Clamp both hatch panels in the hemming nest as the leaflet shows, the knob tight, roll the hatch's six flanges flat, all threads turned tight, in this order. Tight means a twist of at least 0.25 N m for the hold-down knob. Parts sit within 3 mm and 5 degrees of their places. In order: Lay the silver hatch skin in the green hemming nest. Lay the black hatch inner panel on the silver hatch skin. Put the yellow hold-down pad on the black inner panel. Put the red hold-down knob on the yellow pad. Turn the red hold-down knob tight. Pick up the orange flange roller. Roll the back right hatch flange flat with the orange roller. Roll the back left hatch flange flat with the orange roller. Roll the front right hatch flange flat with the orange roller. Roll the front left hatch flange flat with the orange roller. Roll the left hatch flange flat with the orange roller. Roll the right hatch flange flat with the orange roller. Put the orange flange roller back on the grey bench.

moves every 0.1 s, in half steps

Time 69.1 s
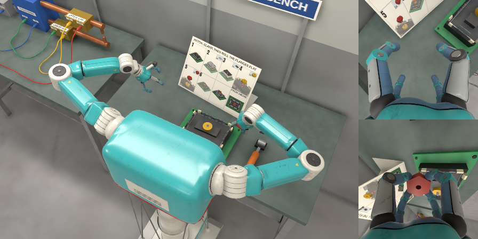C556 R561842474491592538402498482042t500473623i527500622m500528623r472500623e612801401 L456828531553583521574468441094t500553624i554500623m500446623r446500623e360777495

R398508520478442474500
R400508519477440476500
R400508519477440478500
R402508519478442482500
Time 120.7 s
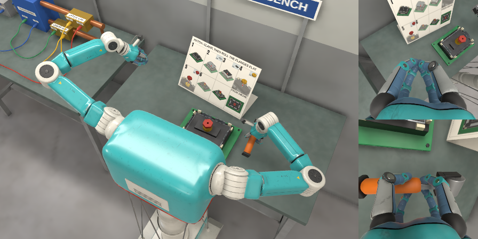C556 R579855466490595530594499534029t500474622i514500622m500516622r472500622e613810385 L448794535561576522576450459000t500504623i506500624m500495624r494500623e355760482

R476414569558486512500i471499479m502468477r532499483e501500485 L472386512488484484500
R476416569558486512500i471499479m502468477r532499483 L473388510488484484500
R476416571557488510500i471499479m502468477r532499483 L472388512488484484500
R477416573559490508500i471499479m502468477r532499483 L472388512486484484500
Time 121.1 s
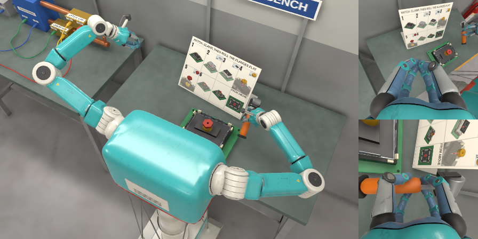C556 R573835485477569568590490541029t500474622i514500622m500516622r472500622e613812383 L441767538568570523573437475000t500504623i506500624m500495624r494500623e355757480

R477414573561490507500i471499478m502468477r532499483 L474390512486484484500
R478418570560490505500i471499479m503468477r532499483 L480394510487486486500
R480420568559492500500i471499479m503468477r532499483 L493400506490486492500
R489426562557494490500i471499479m503468477r532499483 L516418499493488497500
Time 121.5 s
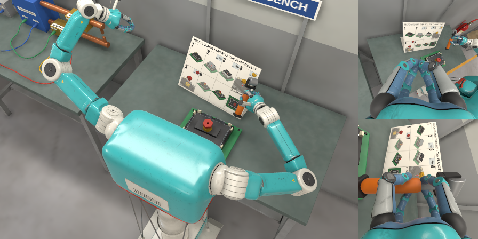C556 R569818501471534589588472539029t500474622i514500622m500516622r472500622e609819388 L439745540571566524570429489000t500504623i506500624m500495624r494500623e361761491

R497434554555496478500i471499479m503468477r532499483 L541438491499490504500
R507442543551500462500i472499480m503468477r532499483 L568456481503490514500
R513450534549504451500i472499480m503468477r532499483 L588470473507490521500
R518456527545506443500i472499480m503469477r532499483 L603482468509492525500
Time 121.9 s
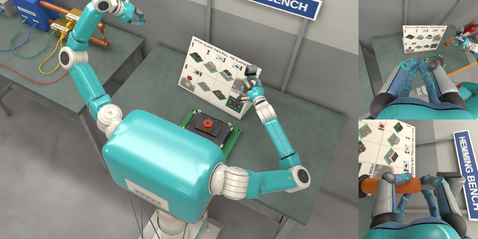C556 R571806511477507597573435522029t500474622i514500622m500516622r472500622e605824393 L454738537561573530578438492000t500504623i506500624m500495624r494500623e378757504

R514462519540504440500i472499480m503469477r532499483 L609488464510494527500e599450532
R509466514536504439500i472499480m503469477r532499483 L609492462510494527500e596442516
R502472510532504440500i472499480m503469477r532498483 L608496460509494525500e595440504
R493482506525500444500i472499480m503469477r532498483 L604502459509496523500e589444495
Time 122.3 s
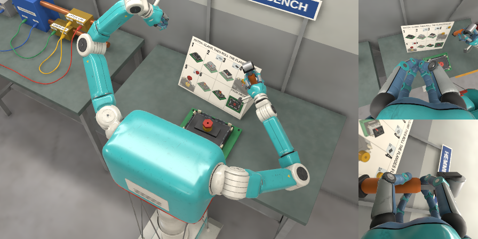C556 R573801514479492597536407501029t500474622i514500622m500516622r472500622e604824396 L478738529544582537589455492000t500504623i506500624m500495624r494500623e399745509

R486492503519498447500i472498480m503469477r532498483 L601510458508498519500e588450491
R482502500511494448500i472498479m503469477r532498483 L599518454505498515500e583456486
R477512497506490452500i472498479m503469477r532498483 L598524450503498514500e586466483
R472514496504486454500i472498479m503469477r532498483 L597524448503498512500
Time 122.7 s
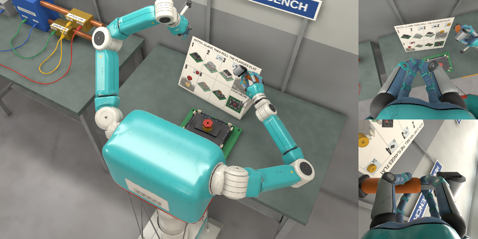C556 R569803514470494595499400494029t500474622i514500622m500516622r472500622e608817397 L500744520533585541594467493000t500504623i506500624m500495624r494500623e418736506

R471520496502484454500i472498480m503469477r532498483 L597526448503500512500
R471522496502484454500i472498480m503469477r531498483 L595528449502500510500
R472524494505482458500t500523488i472498480m504469477r531498483 L592532454502500510500
R472524494507480458500i472498480m504469477r531498483 L587540467502500508500
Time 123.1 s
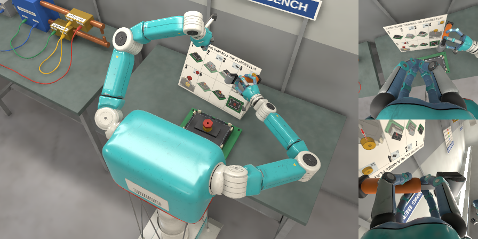C556 R563809514458503590467406488028t500474622i514500622m500516622r472500622e611806399 L521751510526587542597475493000t500504623i506500624m500495624r494500623e440734501

R472526494511480457500i472498480m504469477r531498483 L578550481499500504500
R474530495513480454500i472498480m504469478r531498484 L566564502496500501500
R476532495517482453500i472498480m504469477r531498484 L557574518495500497500
R480532494521482453500i472498480m504469477r531498484 L551582530492500493500
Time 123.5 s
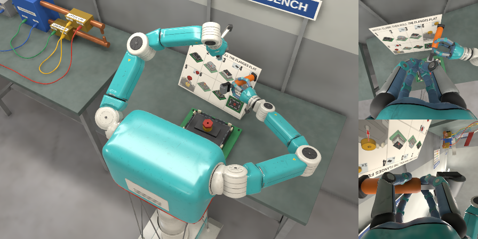C556 R557817513448511584440425472028t500474622i514500622m500516622r472500622e611800402 L535767512525589539597475494000t500504623i506500624m500495624r494500623e453740499

R480536492521480453500i472498480m504469477r531498484 L547588537490500494500
R482536492522480452500i472498480m504469477r531498484 L546590541492500493500
R482538492525480454500i472498480m504469477r531498484 L546590541492500491500
R482540492525480456500i472498480m504469477r531498484 L543590540490498492500
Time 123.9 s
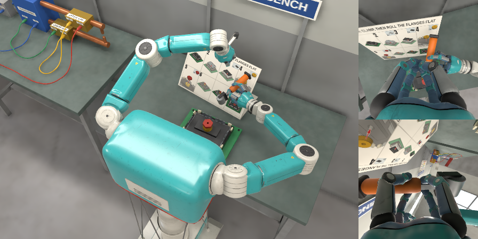C556 R554825512441516579425453454028t500474622i514500622m500516622r472500622e610802404 L545784520529590533596471496000t500504623i506500624m500495624r494500623e459752503

R484538493528478457500i472498480m504469477r531498484 L543590540492498493500
R482538494528476457500i472498480m504469477r531498484 L543586538492500493500
R484538493528478459500i472498480m504469477r530498484 L538580533492500493500
R484536493527480464500i472498480m504469477r530498484 L528568525494500493500
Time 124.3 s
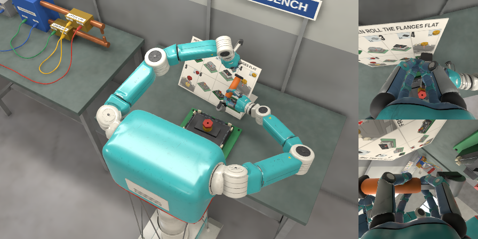C556 R550836511433522571426494433028t500474622i514500622m500516622r472500622e608806406 L555806529533591527594466500000t500504623i506500624m500495624r494500623e466765503

R486532493522482471500i472498480m504469477r530498484 L517552513497500495500
R489528494518486480500i472498480m504469477r530498484 L508538500
R493526495513490485500i472498480m504469477r530498484 L501528494
R495520497507494492500i472498480m504469477r530498484 L496518489500500500500
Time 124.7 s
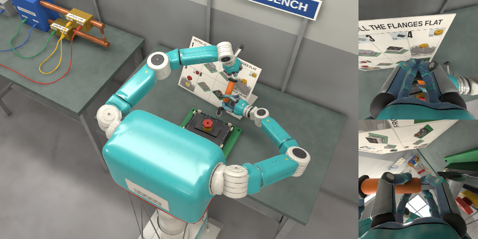C556 R548844510430524567434513426028t500474622i514500622m500516622r472500622e605812407 L557815529534590526593464501000t500504623i506500624m500495624r494500623e467771503

R498512498i472498481m504469478r530498485 L492512490
R498506498500500500500i472498481m505469478r530498485 L494506491
R499502496i472498481m505469478r530498485 L496502493
R499498496i472498480m505469477r530498484
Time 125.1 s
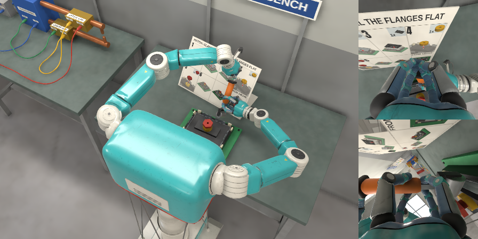C556 R548846510430524567434514426028t500474622i514500622m500516622r472500622e604814408 L556817528534590525593464501000t500504623i506500624m500495624r494500623e466772504

Ri472498481m505469478r530498485
Ri472498481m505469478r530497485
Ri472498481m505469478r530497485
Ri472498481m505469478r530497485
Ri472498480m505469477r530497485
R499496496i472498480m505469477r529497485
Ri472498480m505469477r529497485 L497496497
Ri472498480m505470477r529497485
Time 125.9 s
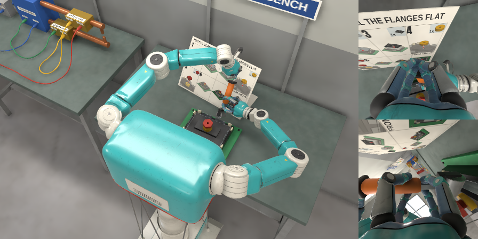C556 R548846510430524567434514426028t500474622i514500622m500516622r472500622e604815407 L556817528534590525593464501000t500504623i506500624m500495624r494500623e466772504

Ri472497480m505470477r529497485
Ri472497480m505470477r529497485
Rt501523489i472497481m505470478r529497486
R500498498t501523489i472497481m505470478r529497486 L497496497
R500500498500500498500i472497481m505470478r529497486 L496498493
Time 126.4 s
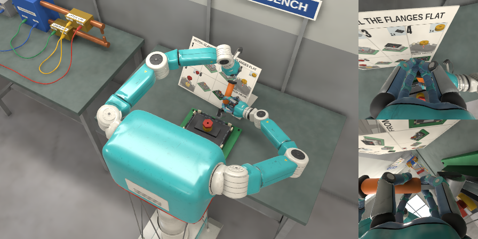C556 R548847510430524567434514426028t500474622i514500622m500516622r472500622e604815407 L556816528534590525593464501000t500504623i506500624m500495624r494500623e466772504

R497502497497500497500i472497481m505470478r529497486 L494500489
R497504495i472497481m506470478r529497486 L491502488500502498500
R496508491498500498500i472497481m506470478r529497486 L488504484
R496512489498500498500i472497481m506470478r529497486 L488504482
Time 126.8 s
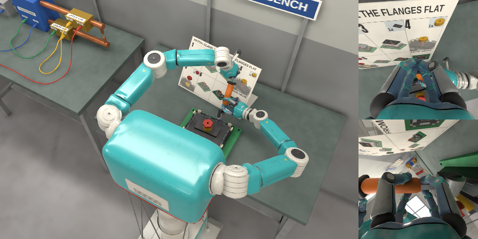C556 R548848509431526567434514426028t500474622i514500622m500515622r472500622e604814407 L554818525535590525593463500000t500504623i506500624m500495624r494500623e463772506

R493514485498500498500t501523488i472497481m506470478r529497486 L488506482
R490518484t501523488i472497481m506470478r528497486 L488510482
R488520482t501523488i473497481m506470478r528497486 L488512482
R488520480t501523488i473497481m506470478r528497486 L490512484
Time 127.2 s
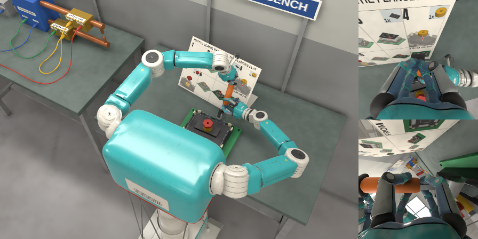C556 R548849509432526568433514427029t500473622i513500622m500515622r472500622e604814407 L552820522535590525593463500000t500504623i506500624m500495624r494500623e461773508

R488520480t500523489i470500477m500469478r532500482 L493512485
L493514485
L493512487500500500500r530500475
L493510487t500481486i471500477m500528478r526500480
